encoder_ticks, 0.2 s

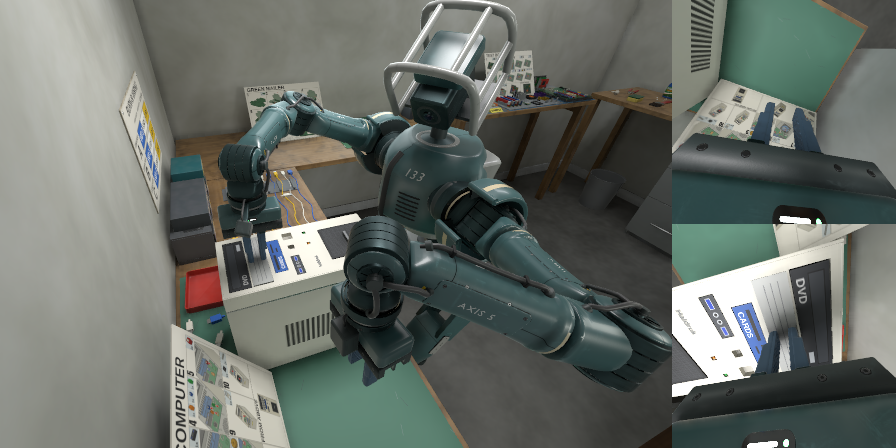R joints 116 -6 -104 58 -60 91 -28, 491 73 291, 1 0 -100, 100 -2 1, 14. L joints 127 70 -103 99 106 -110 38, 400 389 326, 0 0 -100, -14 99 0, 27. Torso joints 339. Base. Camera 534 601 759, -30 -74 -60, -93 37 2
3367,1983,868,2705,1364,3083,1726,14,3497,2850,880,3178,3259,793,2485,27,339,0,0,2048

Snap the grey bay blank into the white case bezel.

3355,1984,859,2714,1358,3069,1728,14,3495,2847,879,3175,3258,794,2484,27,339,0,0,2048
